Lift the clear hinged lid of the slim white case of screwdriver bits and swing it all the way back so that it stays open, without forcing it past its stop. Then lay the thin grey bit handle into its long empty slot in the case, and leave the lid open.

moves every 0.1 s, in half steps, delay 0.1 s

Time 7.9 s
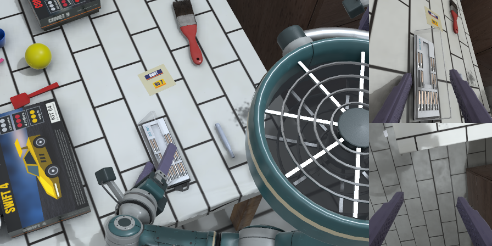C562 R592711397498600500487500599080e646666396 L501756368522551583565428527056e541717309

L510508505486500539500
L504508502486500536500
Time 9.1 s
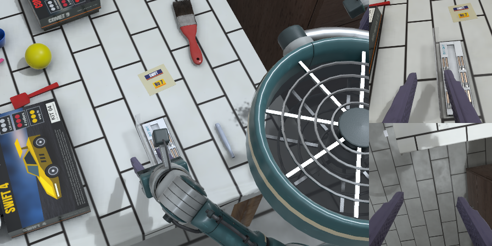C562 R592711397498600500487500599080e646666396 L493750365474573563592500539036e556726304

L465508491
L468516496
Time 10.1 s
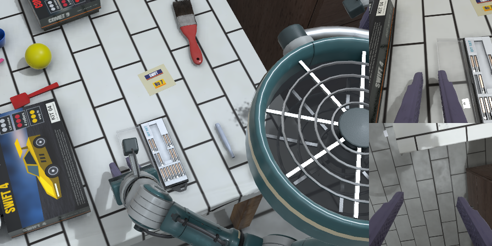C562 R592711397498600500487500599080e646666396 L481758365474573563592500539022e548722307

L504482502
L512466505
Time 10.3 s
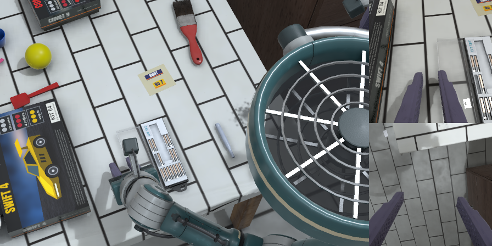C562 R592711397498600500487500599080e646666396 L481758365473573563592500539022e548722306

L536460517
L565466528
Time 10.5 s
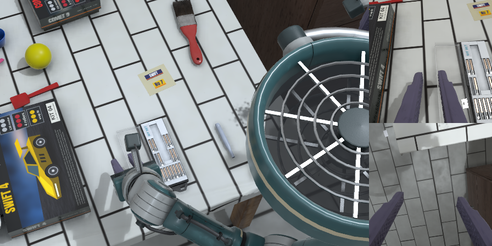C562 R592711397498600500487500599080e646666396 L483754366473573563592500539022e548722307

L584478535
L588490537499502498500
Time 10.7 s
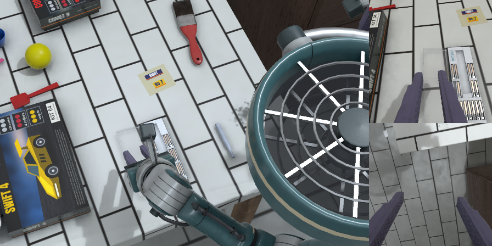C562 R592711397498600500487500599080e646666396 L491750369473573563592501539022e552724307

L588498537e553518506
L587502538
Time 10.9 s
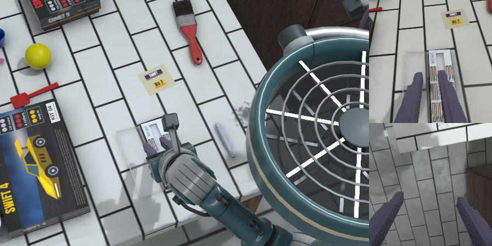C562 R592711397498600500487500599080e646666396 L498750372473574562592500539022e558726309

L590506539e574514523
L590508539e577508528
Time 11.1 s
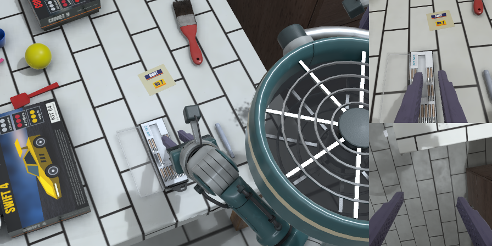C562 R592711397498600500487500599080e646666396 L509750377474574562592501539022e564728309

L590508539e572502519
L585510537499500498500e567498510
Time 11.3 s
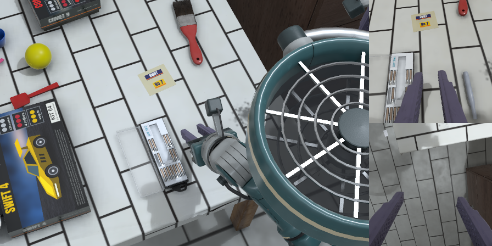C562 R592711397498600500487500599080e646666396 L518751381474574562592500539022e572729312

L566508527e549498505
L547506520e529500496
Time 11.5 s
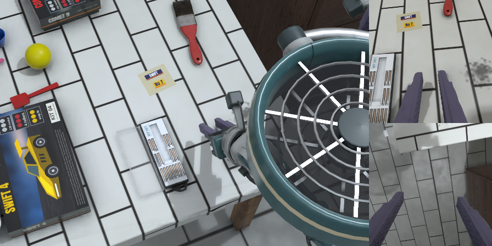C562 R592711397498600500487500599080e646666396 L527752385474574562592500539022e579729314

L523504511e510502494
Le502500496
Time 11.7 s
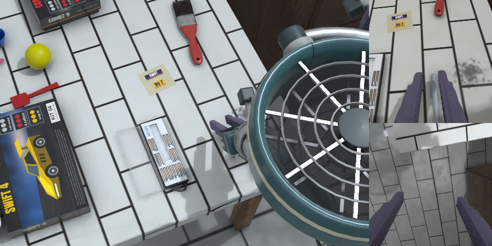C562 R592711397498600500487500599080e646666396 L531752387474574562592500539022e583729314

L500500500
hold
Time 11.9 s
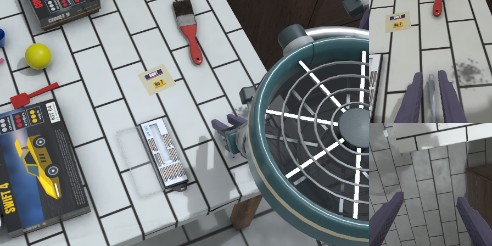C562 R592711397498600500487500599080e646666396 L531752387474574562592500539022e583729313

hold
L498518501
L498536504
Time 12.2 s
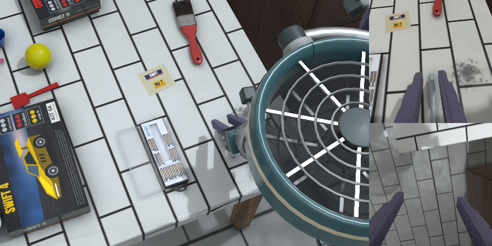C562 R592711397498600500487500599080e646666396 L531752387474574562592500539022e583729313

L500544503
L501536502
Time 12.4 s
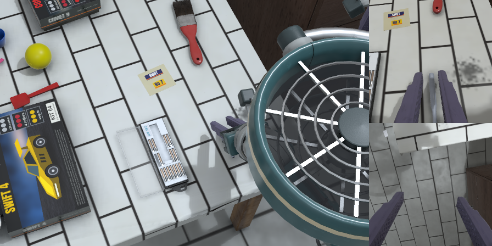C562 R592711397498600500487500599080e646666396 L531755387474574562592500538022e583729313

L500526500
L499514498
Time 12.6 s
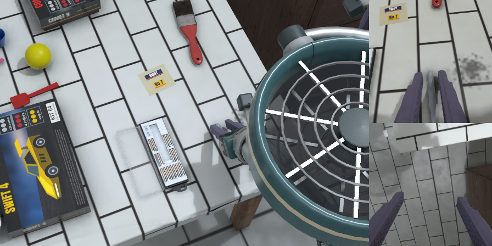C562 R592711397498600500487500599080e646666396 L531760387474574562592500538022e584729312

hold
hold
